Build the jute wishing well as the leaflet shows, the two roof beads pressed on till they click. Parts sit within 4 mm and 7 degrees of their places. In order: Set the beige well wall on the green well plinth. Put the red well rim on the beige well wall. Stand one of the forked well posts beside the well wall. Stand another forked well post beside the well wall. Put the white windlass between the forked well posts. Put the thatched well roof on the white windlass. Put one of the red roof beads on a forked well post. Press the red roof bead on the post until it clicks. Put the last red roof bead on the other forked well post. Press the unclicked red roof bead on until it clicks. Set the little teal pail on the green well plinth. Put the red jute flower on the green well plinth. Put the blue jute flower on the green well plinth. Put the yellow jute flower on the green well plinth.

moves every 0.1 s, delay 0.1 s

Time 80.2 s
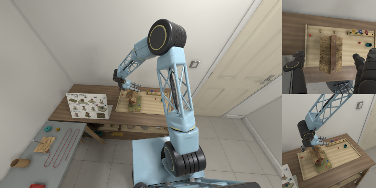C550 R466680421514592536599488491152t500408676i530622660m500590678r470625657e525536351

R497502509500496500500t500507500m500492500
R496504515499494500500t500510500m500490500
R494505518499493500500t500511500m500490500
R494506519499491499500t500510500m500490500
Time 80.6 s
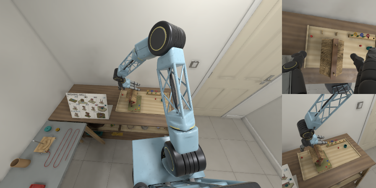C550 R464682426511593536599488499137t500418676i530621660m500579679r470625657e526539355

R493506520499489499500t500508499m500490499
R493508519499489500500t500506499m500490499
R493508519499489500500t500506499m500490499
R492508517499488500500t500506500m500490500
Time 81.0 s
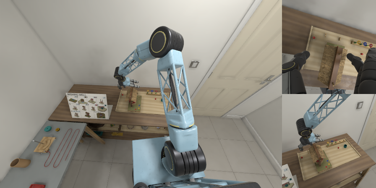C550 R460685434507593535598487515116t500427676i530621660m500566678r470625657e528545361

R492509515499488500500t500508500m500489500
R492510514499489500500t500508500m500488500
R492511513499489500500t500509500m500488500
R493512512499488500500t500509500m500488497
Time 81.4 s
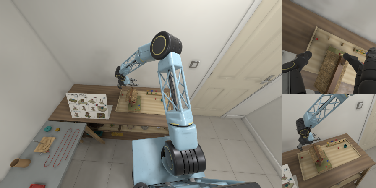C550 R457689440502594534594486531095t500435676i530621660m500553678r470625657e530551367

R493512510499488500500t500509500m500488492
R493512509499489500500t500509500m500488487
R493513508499489499500t500509500m500489485
R494513509499489499500t500509500m500490490
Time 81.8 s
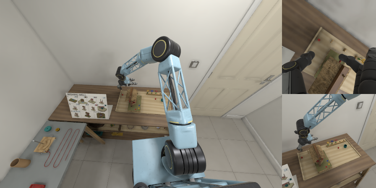C550 R454694445498595533587486547070t500444676i530621660m500537666r470625657e532558372

R494514508498489500500t500510496m500490494
R494513507498489500500t500511491m500497499
R494514506499488500500t500512486m500497499
R493514506499488500500t500511485m500498500
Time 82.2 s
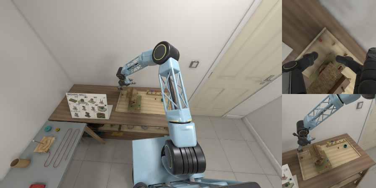C550 R451699447493595529578487561049t500458669i530621660m500530660r470625657e534566377

R494515506499489500500t500510489
R494515506498489500500t500508494e502518509
R494514506499489500500t500503501m500498499r500499501e502518509
R494515505499488500500t500500504i500501499m500490497r500497503e504520510
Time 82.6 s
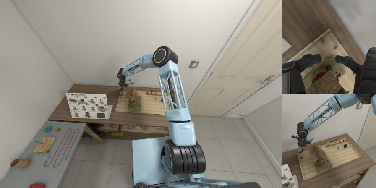C550 R448706450490596526567488573036t500468657i530621660m500528660r470625657e536574381

R495515505499488499500t500496501i500503497m500499500r500499500
R495516505499489499500t500500499m500501501
R494516505499489500500t500504498
R494517506498489500500i500505496m500503501r500505496
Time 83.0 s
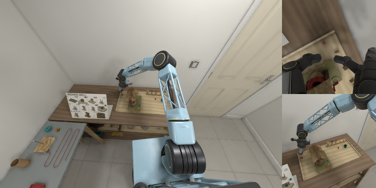C550 R446712452487597522554488583036t500467659i530620661m500526660r470620661e537583385

R495517506498489500500r500505496
R494518505499489500500m500501500
R494518504499488500500r500503497
R493519504499488500500
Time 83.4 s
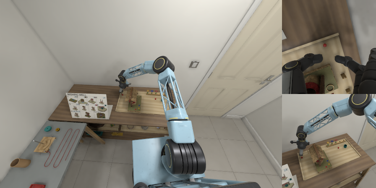C550 R443720454484597517539490592034t500470658i530625657m500527660r470624658e538594389

R494520506499489499500
R493520505499490499500
R493520504499490500500
R495520504499491500500
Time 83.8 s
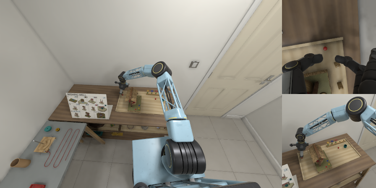C550 R440728456483598513524492597034t500470658i530625657m500527660r470625657e537606391

R496517503499492500500
R496512502499495500500
R498508501500497500500
hold
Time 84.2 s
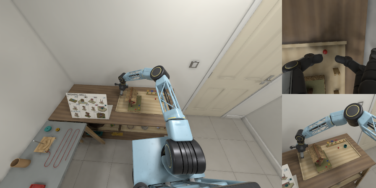C550 R439734457482598510516493599034t500470658i530625657m500527660r470625657e535613392

R500502500
R499501500500499500500
hold
R500500500
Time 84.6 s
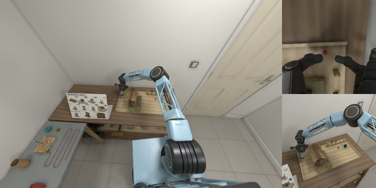C550 R438735457482598510514493599034t500470658i530625657m500527660r470625657e535614392

hold
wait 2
R497510496t500503500m500497500
R495520492t500505500m500495500
R496526492m500495500
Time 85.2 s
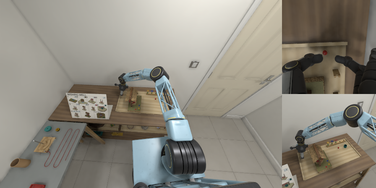C550 R438737456482598510515493599032t500471658i530625657m500526660r470625657e534616392

R498522496t500504500m500495500e492510500
R500512499t500503500m500495500e494505500
Rt500503500m500495500
R500501500500501500500t500503500m500495500
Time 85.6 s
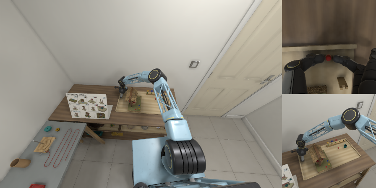C550 R437744455482598510515493599021t500476658i530625657m500520660r470625657e532618392

Rt500504500m500495500
Rt500504500m500495500
Rt500504500m500495500
Rt500503498i500498502m500494497r500497502
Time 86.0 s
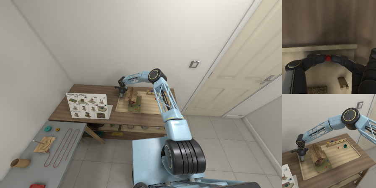C550 R437744455482598510515493599014t500478658i530625657m500516661r470625657e532618392

Rt500507495i500494505m500487492r500493506
Rt500511493i500493506m500482488r500493506
Rt500509495i500492506m500485491r500492506
R500498500t500506498i500492506m500489495r500492506
